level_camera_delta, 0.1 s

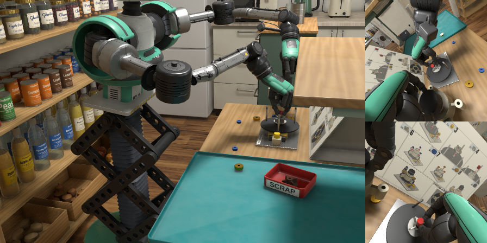R 304 475 1157, 0 100 -1, 92 0 -40, 1, tips 15 35 123, 16 57 125, 7 45 63, -10 42 56, -22 41 51. L 354 408 1311, 0 100 0, 8 0 100, 27, tips 15 -18 124, 15 -75 125, 6 -45 63, -10 -43 56, -22 -42 51. Base. Camera 558, -2 39 92, 100 5 0

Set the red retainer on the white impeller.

R500501500500500500499t502506499i501496499m500500501r500500501l501500501 L500500500500500500485t502475494i503525493m500500500r500500500l501500500 B500500500
